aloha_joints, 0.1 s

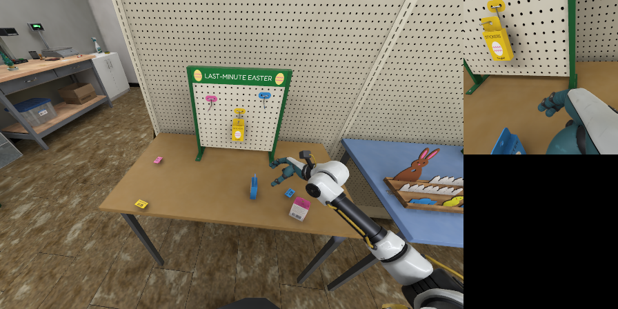R joints 1 53 116 52 -47 62, 513 -333 937, 30 64 -71, 91 -42 0, 87, tips 15 -4 125, 24 98 125, 7 98 125, -10 40 66, -22 39 60. Torso joints 324. Base. Head -16 37. Camera 100 -30 1435, 74 -22 -64, -28 -96 1
[0.011, 0.923, 2.018, 0.909, -0.829, 1.084, 0.91, 0.015, -0.004, 0.125, 0.024, 0.098, 0.125, 0.007, 0.098, 0.125, -0.010, 0.040, 0.066, -0.022, 0.039, 0.060, 0.324, 0.000, 0.000, 0.000, -0.283, 0.638]

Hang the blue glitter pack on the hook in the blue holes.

[0.006, 0.941, 2.007, 0.978, -0.810, 1.020, 0.91, 0.015, -0.004, 0.125, 0.024, 0.098, 0.125, 0.007, 0.098, 0.125, -0.010, 0.040, 0.065, -0.022, 0.039, 0.060, 0.324, 0.000, 0.000, 0.000, -0.284, 0.638]
